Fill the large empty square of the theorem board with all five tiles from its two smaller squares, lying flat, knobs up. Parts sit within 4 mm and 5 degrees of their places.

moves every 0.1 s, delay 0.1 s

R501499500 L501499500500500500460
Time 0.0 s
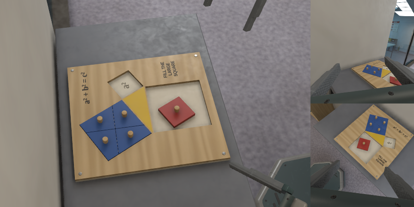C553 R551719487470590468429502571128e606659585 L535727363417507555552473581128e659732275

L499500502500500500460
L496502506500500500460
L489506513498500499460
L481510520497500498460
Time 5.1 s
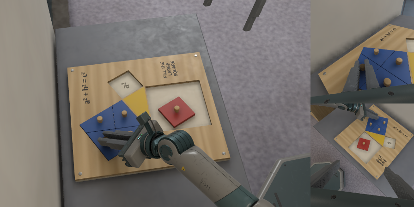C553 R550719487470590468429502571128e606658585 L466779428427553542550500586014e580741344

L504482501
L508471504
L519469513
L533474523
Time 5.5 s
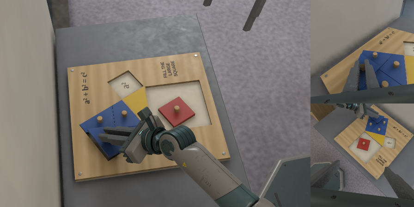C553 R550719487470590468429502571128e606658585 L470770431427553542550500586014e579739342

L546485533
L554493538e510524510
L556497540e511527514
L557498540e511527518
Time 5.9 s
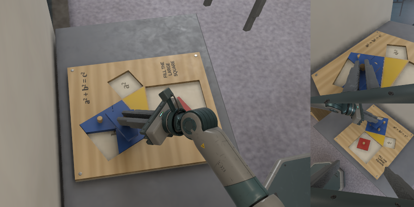C553 R551719487470590468429502571128e606658585 L485768442427553542550500586014e582745344

L556498541
L556499541
L556499540
L557499540e509521528
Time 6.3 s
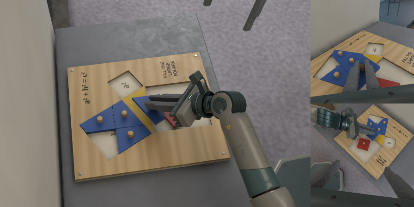C553 R550719487470590468429502571128e606658585 L503768456427553542550500586014e585753351

L557499540e510521531
L556499540e511521534
L551504537e511519532
L542512530e513519526
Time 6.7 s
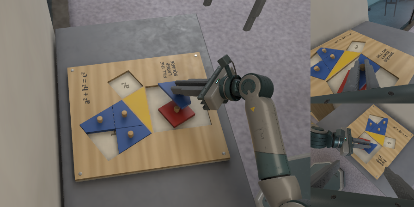C553 R551719487470590468429502571128e606658585 L522768469427553543550500586014e589760362

L530517521500501500500e513517517
L517518511
L508513504
L503507500
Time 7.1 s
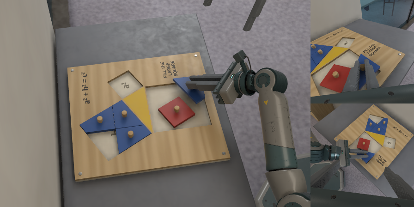C553 R550719487470590468429502571128e606658585 L529774475427553543551500586014e593764366

L501503499
hold
hold
hold
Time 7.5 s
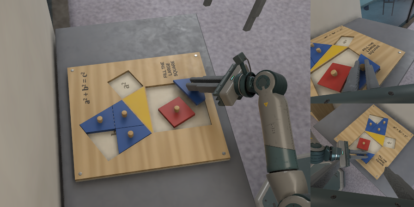C553 R550719487470590468429502571128e606658585 L529775474427553543551500586014e593765366

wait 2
L500500499501499500500
L500502499
L501504499
L501505500
L502506500
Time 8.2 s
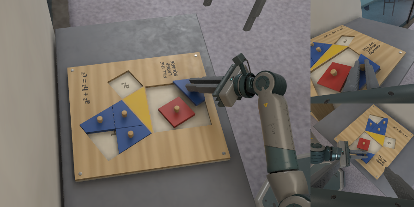C553 R550719487470590468429502571128e606658585 L529776474427553543550500586014e594766366

L502506501
L503505501
L502503500
hold
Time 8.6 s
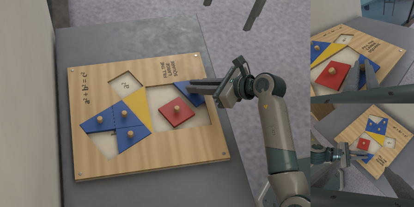C553 R550719487470590468429502571128e606658585 L530779475427553543550500586014e595766366

hold
hold
L501498499500500500522
L501497499
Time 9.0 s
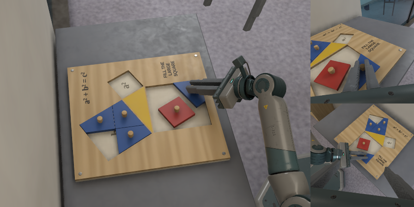C553 R551719487470590468429502571128e606658585 L530779475427553543550500586032e595766366

L501493500
L501489499
L499481494
L495476485
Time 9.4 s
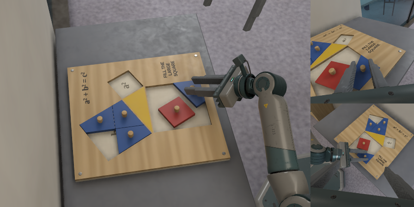C553 R550719487470590468429502571128e606658585 L529776474427553543550500586036e594765366

L489479470499501500500
L484488457499501499500
L482496453499501498500e498489457
L484501457499501498500e502491461
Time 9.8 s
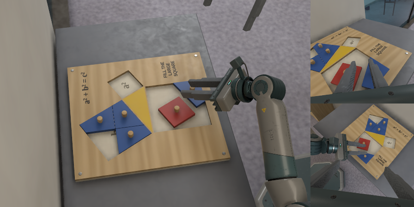C553 R550719487470590468429502571128e606658585 L525771463428554543551500586036e591761355

L488501468
L493501479
L497500488
L499500494
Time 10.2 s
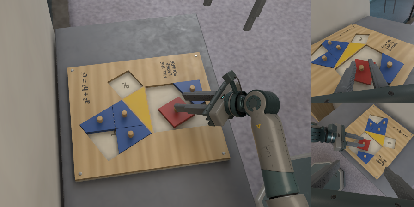C553 R551719487470590468429502571128e606658585 L521772454429555543552500586036e592759347

hold
hold
L497506502
L494512504
L491518506
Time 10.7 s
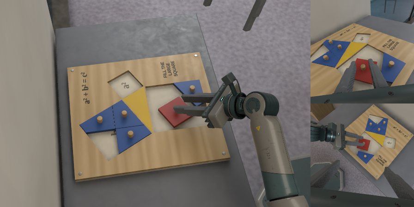C553 R551719487470590468429502571128e606658585 L520773454429555543552500586036e592759347

L490518505500501500500
L493513504
L497507501
hold
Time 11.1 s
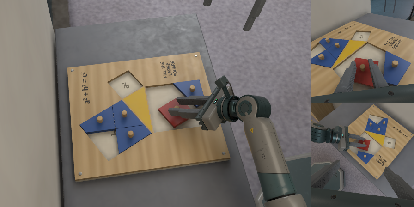C553 R550719487470590468429502571128e606658585 L517779456429555543552500585036e592760348

hold
hold
L501499499500500500464
hold
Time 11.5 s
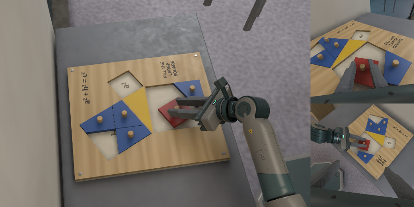C553 R551719487470590468429502571128e606658585 L517779456429555544552500585028e592760348

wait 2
L501498500
L501493500
L502487501
L502482508500499500500
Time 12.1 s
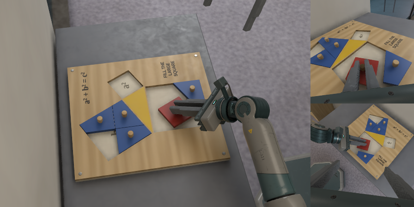C553 R550719487470590468429502571128e606658585 L517778456429555544552500585014e592759348

L503482516500498500500
L504490518e496502522
L503500513
L503505506
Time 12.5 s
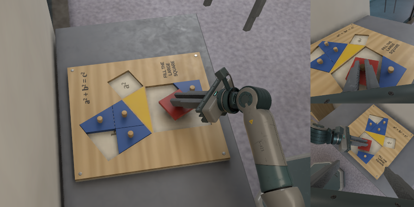C553 R550719487470590468429502571128e606658585 L518774461429556542551500586014e590759354

hold
hold
hold
hold
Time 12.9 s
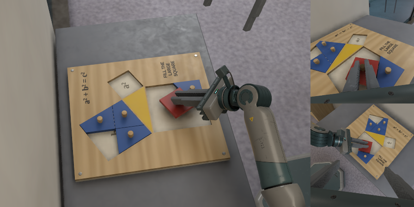C553 R550719487470590468429502571128e606658585 L518775462428556542551500586014e591760355

hold
L501500500
hold
L501503499
L501504499
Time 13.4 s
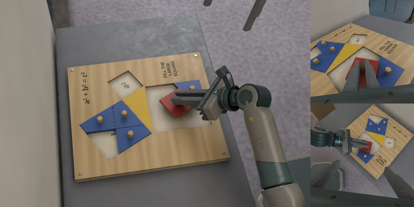C553 R550719487470590468429502571128e606658585 L518776462428556542551500586014e591760355

L501506499
L501506500
L501506500
L501505499
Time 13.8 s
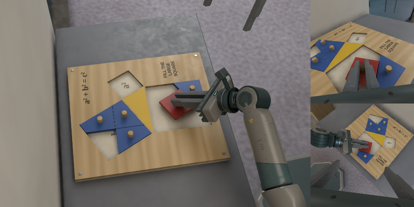C553 R550719487470590468429502571128e606658585 L518778462428556542551500586014e591761355

L501503499
hold
hold
L501499499500500501522
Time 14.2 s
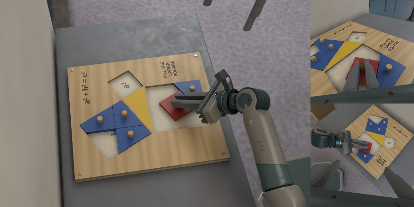C553 R551719487470590468429502571128e606658585 L518779462428555542551500586014e592761355

L501498499
L501494499
L500489499500500500500
L497481496
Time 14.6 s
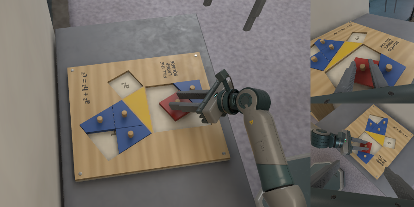C553 R550719487470590468429502571128e606658585 L518778462428555542551500586036e592761354

L492475490
L481477479
L469483467501500501500e492483475
L461492459e496484469
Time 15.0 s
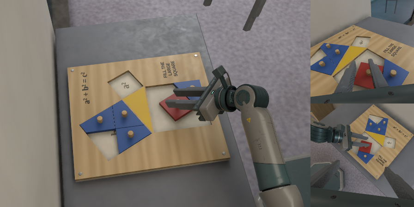C553 R551719487470590468429502571128e606658585 L512771456428555542551500586036e588755350

L458498455501501501500e498485468
L457501455501501501500
L458502456501501502500
L463502461
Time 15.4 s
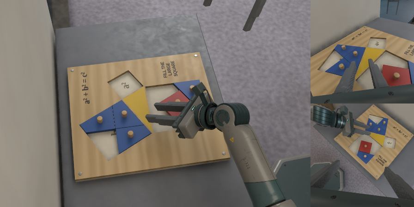C553 R550719487470590468429502571128e606658585 L498772442428554544552500586036e587750339

L469501466
L478500476
L486499483
L493499492
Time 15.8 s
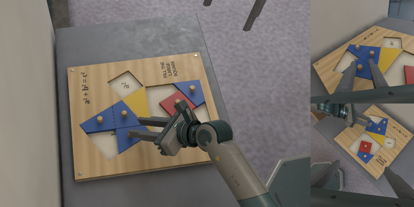C553 R550719487470590468429502571128e606658585 L488772432427553544552500585036e587746334

hold
L500499498
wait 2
L498506501
L494513504
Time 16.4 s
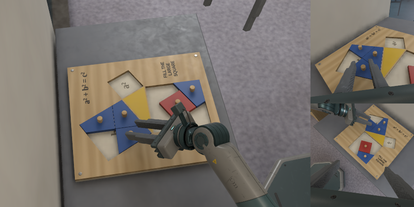C553 R550719487470590468429502571128e606658585 L488772431427553544552500586036e587746334

L491519506
L491519506
L494513504
hold
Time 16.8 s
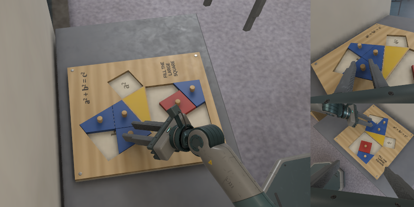C553 R550719487470590468429502571128e606658585 L484778433427553544552500586036e586747337

hold
hold
L501499500500500500464
hold
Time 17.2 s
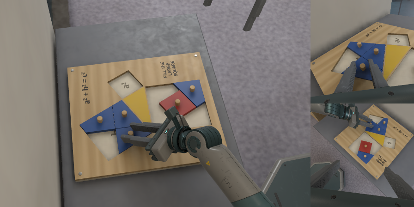C553 R551719487470590468429502571128e606658585 L484779434427553544552500586028e586748338

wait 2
L501498499
L501493499e500501501
L502487500e499498501
L504476505
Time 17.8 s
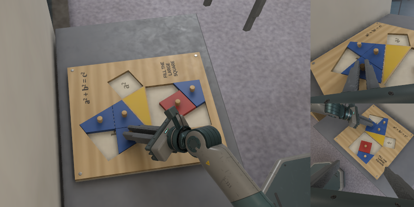C553 R550719487470590468429502571128e606658585 L484779433427553544552500586014e586748338

L508469513
L516471529
L525480544
L531490555
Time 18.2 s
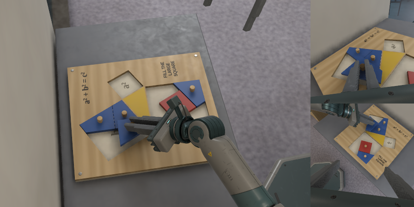C553 R551719487470590468429502571128e606658585 L487770439428553544552500586014e583746342

L533496560e497516544
L534498561e499517548
L533501559
L529506551
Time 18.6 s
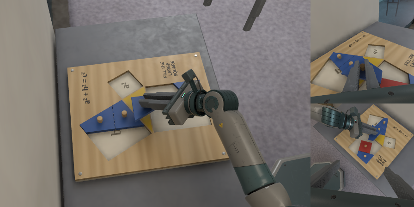C553 R550719487470590468429502571128e606658585 L497769459427553544552500586014e583751357

L524514541
L515518525
L508517512
L503510503501501501500
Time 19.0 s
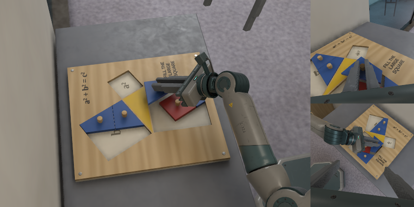C553 R551719487470590468429502571128e606658585 L505773473427553543551500586014e585755366

hold
L502501499
L501499499500500500500
L501499499
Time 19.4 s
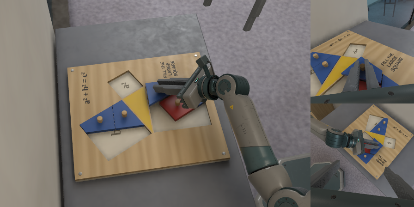C553 R550719487470590468429502571128e606658585 L505776473427552544552500585014e585756365

hold
L501499500
L501500500
L501501500500499500500
L501503499
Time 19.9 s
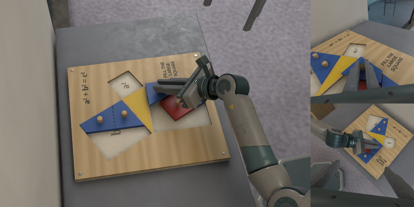C553 R550719487470590468429502571128e606658585 L505776473427553544552500585014e585756366

L501505499
L501506499500500500500
L501506499
L501506499
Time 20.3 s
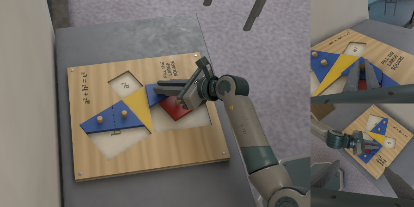C553 R550719487470590468429502571128e606658585 L505778473427553544551500586014e586757366

hold
hold
hold
L501499500500500500522
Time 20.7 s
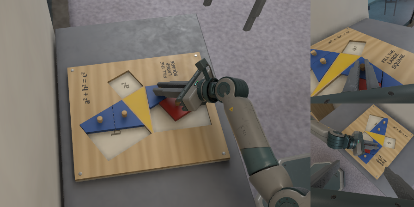C553 R550719487470590468429502571128e606658585 L505779473427553544551500586014e586757366

L501497500
L501494500
L500489499
L497481495e495493498
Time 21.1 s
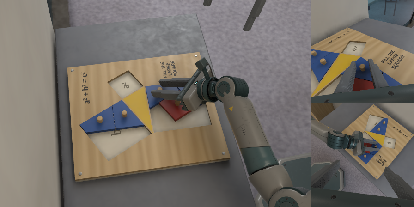C553 R550719487470590468429502571128e606658585 L505777473427553544551500586036e586756366

L492474489
L481477477
L471484466
L462493457
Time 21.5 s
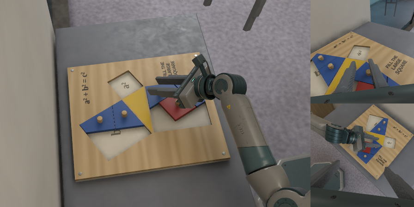C553 R551719487470590468429502571128e606658585 L499771467427553543551500586036e583752362

L460499454
L464502458e496487475
L470502464e498491481
L479501474
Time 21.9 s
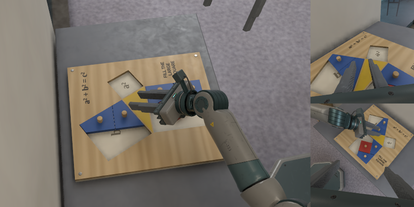C553 R550719487470590468429502571128e606658585 L486772453427553544552500586036e581747353

L486500483
L493500490
hold
L500499498
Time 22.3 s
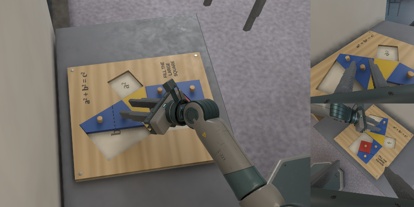C553 R550719487470590468429502571128e606658585 L483772449427553544552500586036e581746350

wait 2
L498506502
L494513504
L491519506
L490518506
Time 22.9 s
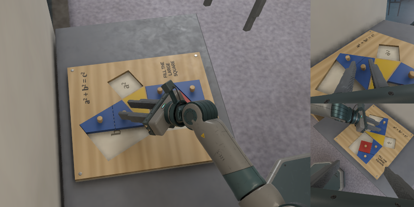C553 R551719487470590468429502571128e606658585 L481775450427553544552500586036e581746353

L494513504
hold
hold
hold
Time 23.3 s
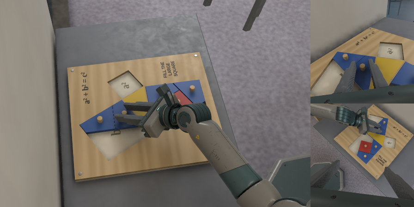C553 R550719487470590468429502571128e606658585 L479779451427553544551500586036e581747355

L501498499500500500464
hold
hold
L501499500
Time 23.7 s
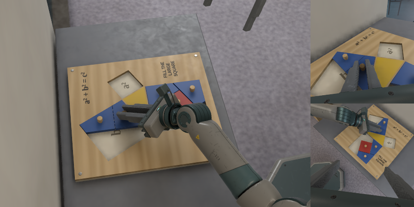C553 R550719487470590468429502571128e606658585 L479779451427553543551500586014e580747355

L501498500
L501494500
L503488499
L514482498
L528480496
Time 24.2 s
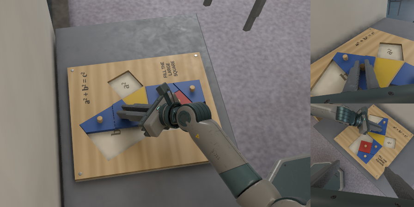C553 R550719487470590468429502571128e606658585 L479777451427553543551500586014e580746354

L546484495e514513480
L558491494e520521477
L561498494e523524479
L554502494e522521482
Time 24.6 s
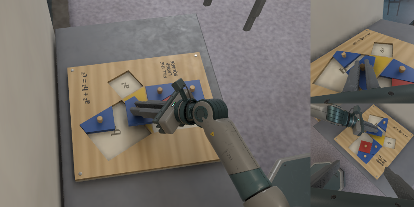C553 R551719487470590468429502571128e606658585 L494773450427553543551500586014e586752347

L539506496500501500500e517516489
L524508498e512512494
L512507499e506507498
Le502503499
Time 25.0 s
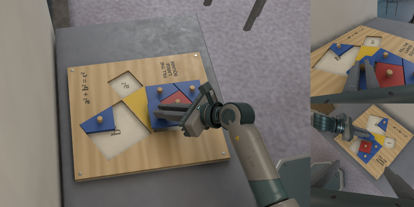C553 R551719487470590468429502571128e606658585 L506775449428553544552500585014e591756343

hold
hold
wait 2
L501500499500499500500
L501502499
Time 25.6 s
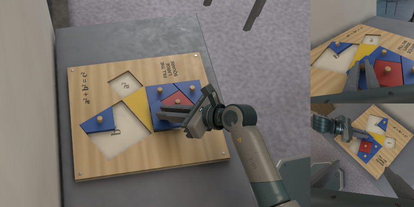C553 R550719487470590468429502571128e606658585 L507776449428553544552500585014e591756343

L501504499
L501505499
L501506499
L501506499
